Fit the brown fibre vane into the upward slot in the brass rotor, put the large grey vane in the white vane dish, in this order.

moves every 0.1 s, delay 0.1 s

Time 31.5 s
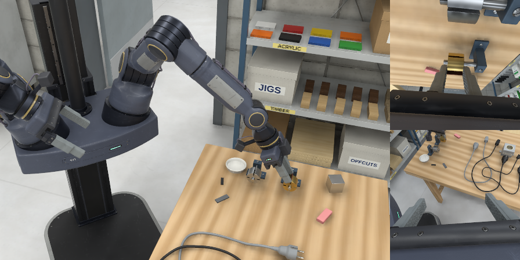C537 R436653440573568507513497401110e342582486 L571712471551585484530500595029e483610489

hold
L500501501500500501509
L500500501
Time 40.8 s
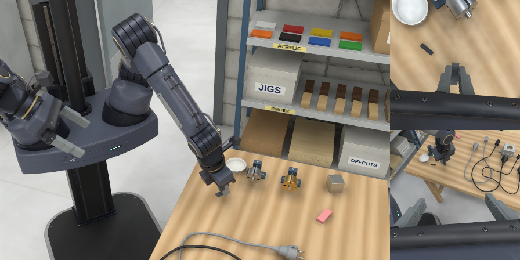C537 R436653440573567507513497401110e342582486 L523720465527595517553500415013e463607485

hold
hold
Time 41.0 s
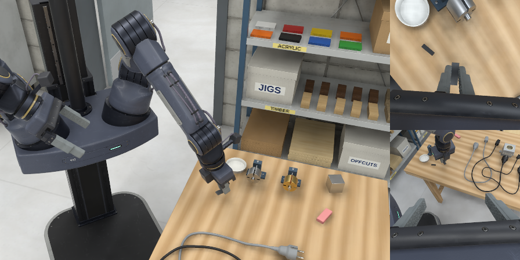C537 R436653439573567507513497401110e342582486 L523719465527595517553500415013e463606486

L502493508500502500500
L505487518500504500500
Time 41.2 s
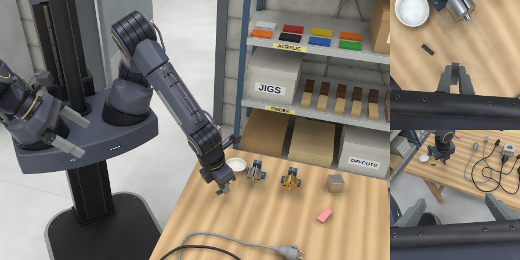C537 R436653439573568507513497401110e342582486 L523719465527595517553500415013e463606486

L510483532500507500500
L514484543500508500500
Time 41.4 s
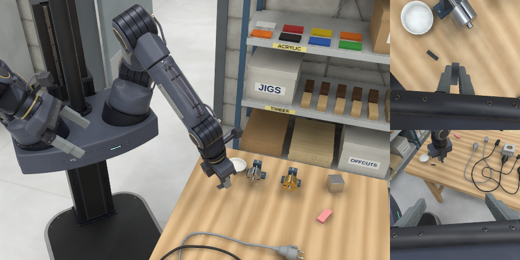C537 R436653439573567507513497401110e342582486 L524715470528595516550500413013e463603489

L516489549500508500500
L518495551500509500500
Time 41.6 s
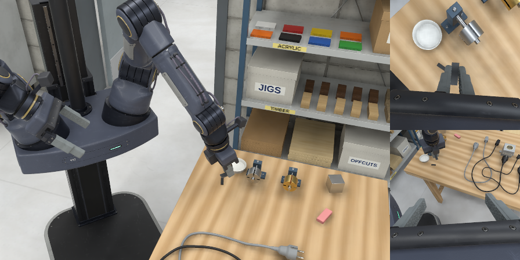C537 R436653440573567507513497401110e342582486 L528712479529595514544500410013e465598494

L518506548500509500500
L517515542500508500500
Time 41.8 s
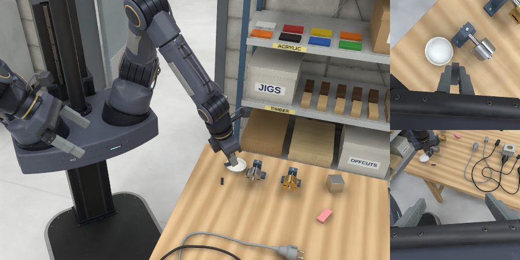C537 R436653440573567507513497401110e342582486 L531712490530595512538500408013e470594501

L513519530500507500500
L509517516500505500500
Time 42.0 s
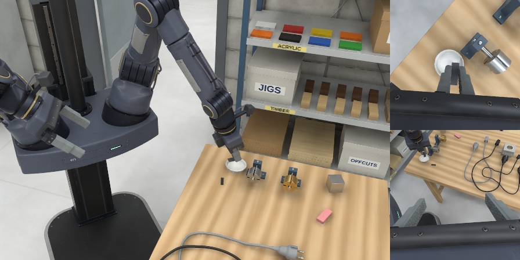C537 R436653440573567507513497401110e342582486 L535716498530595511533500405013e476594504

L503510506
hold
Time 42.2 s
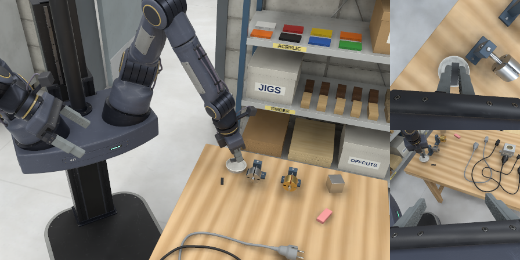C537 R436653440573568507513497401110e342582486 L536719500531595510530500405013e480595504

hold
L500499501
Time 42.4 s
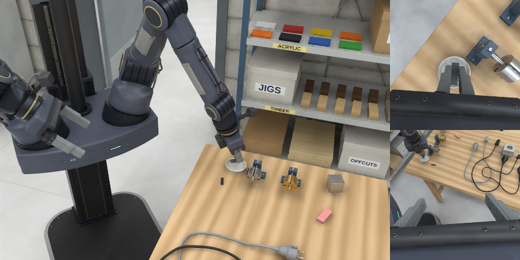C537 R436653439573568507513497401110e342582486 L536720500531595510530500405013e481596504

L500500501
L499503500
L498507500
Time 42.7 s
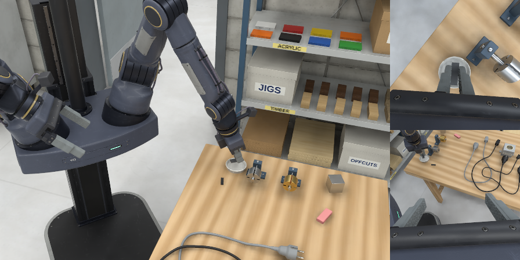C537 R436653440573568507513497401110e342582486 L536720500531595510530500405013e481596504

L499510501
L499510501
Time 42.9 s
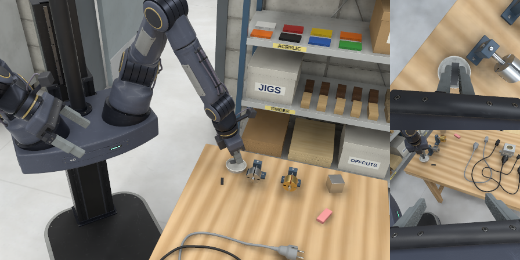C537 R436653440573568507513497401110e342582486 L536721500531595510530500405013e481597503

L499508500
L500505500
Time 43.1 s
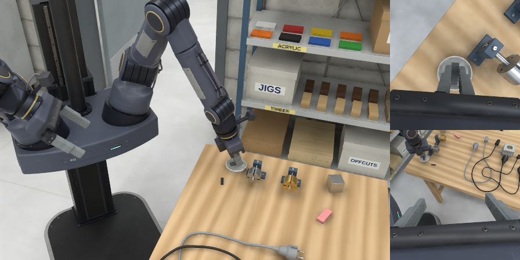C537 R436653440573568507513497401110e342582486 L536724500531595510530500405013e483598501

L500503501
hold
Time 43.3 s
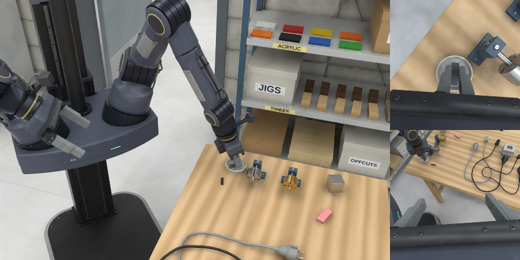C537 R436653440573568507513497401110e342582486 L536725500531595510530500405013e483599500

L499501501
hold
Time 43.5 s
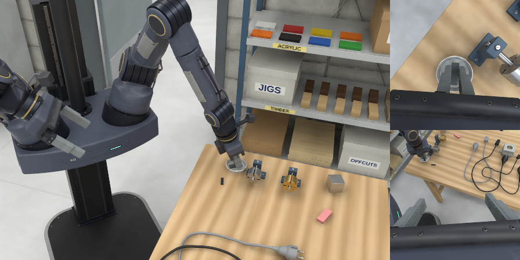C537 R436653440573568507513497401110e342582486 L536725500531595510530500405013e484600500

hold
hold
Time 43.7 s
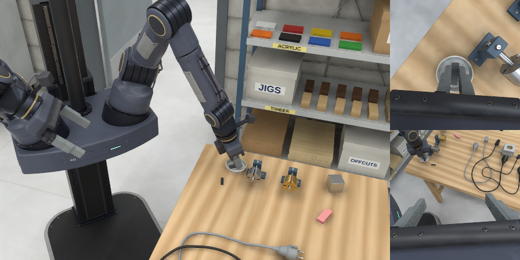C537 R436653440573568507513497401110e342582486 L536726500531595510530500405013e484600500

L500499501500501500510
L500499501500501500507
hold
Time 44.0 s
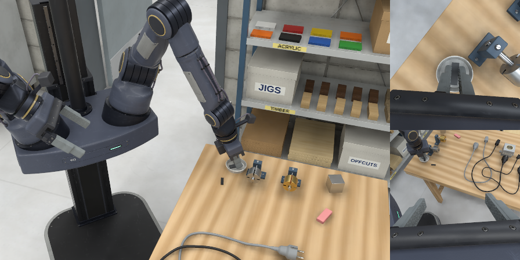C537 R436653440573568507513497401110e342582486 L536726500531595510529500404013e484600500

hold
hold
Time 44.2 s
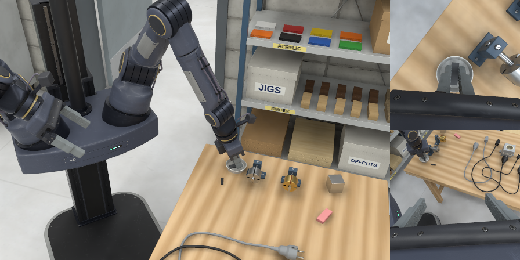C537 R436653440573568507513497401110e342582486 L536726500531595509529500404018e484600500

hold
L499495500
L499486500
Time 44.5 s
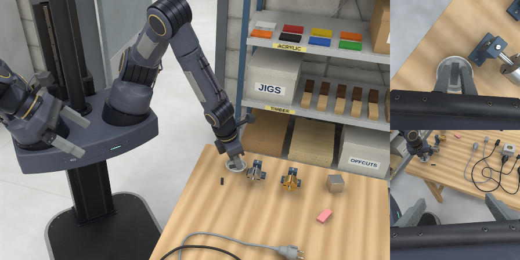C537 R436653440573568507513497401110e342582486 L536726500531595509529500404020e484600500

L498474501
L497463503
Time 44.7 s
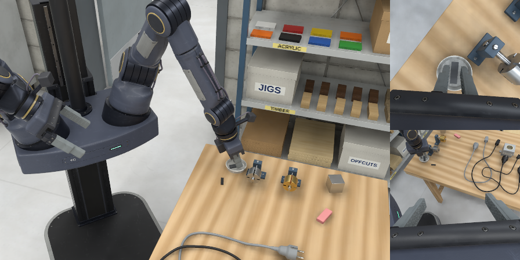C537 R436653439573568507513497401110e342582486 L536723500531595509529500404020e482598502

L496455504500500499525
L494454505
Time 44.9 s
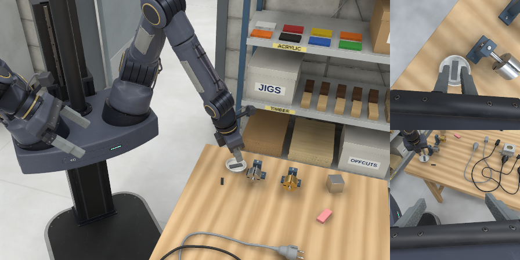C537 R436653440573568507513497401110e342582486 L535716500531595509529500404020e478593506

L494462505500499500540
L495473504500499500540
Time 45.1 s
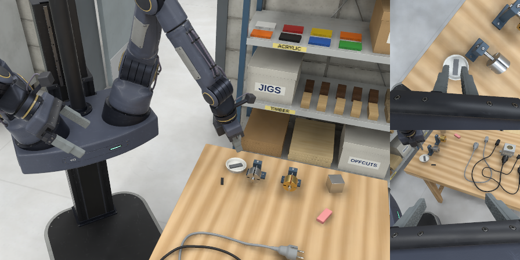C537 R436653440573568507513497401110e342582486 L534706501531594509529499404028e473587514

L498483502501500500527
L499492501
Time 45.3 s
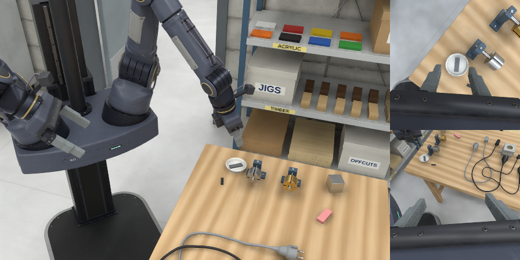C537 R436653440573568507513497401110e342582486 L533700502531595509530499404057e469585519

hold
hold
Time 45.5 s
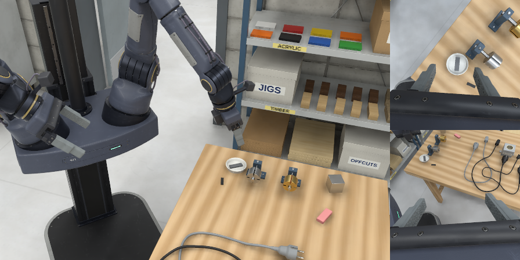C537 R436653440573568507513497401110e342582486 L533698502531595509529500404069e468584520

hold
hold
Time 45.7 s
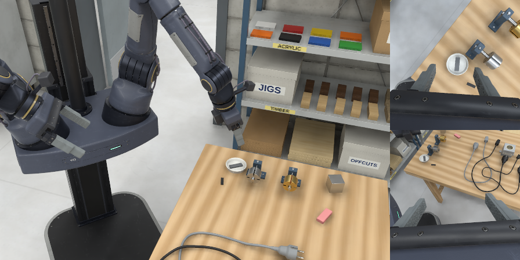C537 R436653439573568507513497401110e342582486 L533698502531595510529500404069e468584520

hold
hold
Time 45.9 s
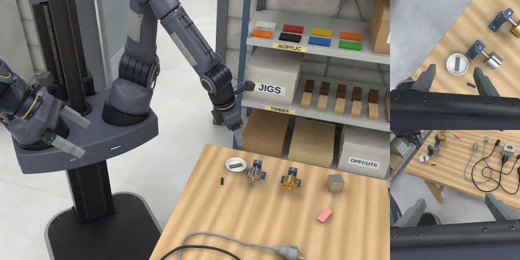C537 R436653440573568507513497401110e342582486 L533698502531595510529500404069e468584520

hold
hold
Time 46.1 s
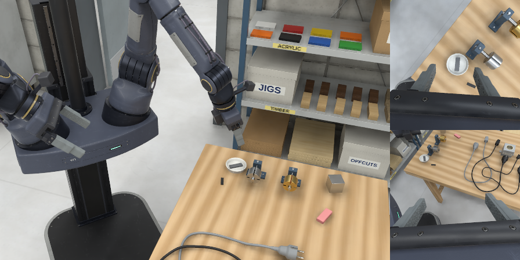C537 R436653440573568507513497401110e342582486 L533698502531595510529500404069e468584520

hold
hold
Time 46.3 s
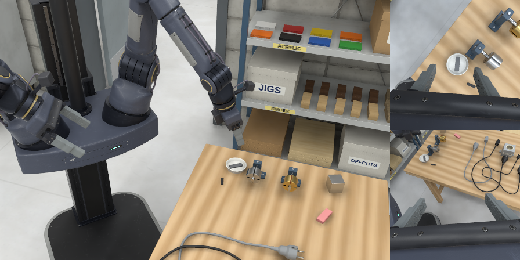C537 R436653440573568507513497401110e342582486 L533698502531595510529500404069e468584520

done
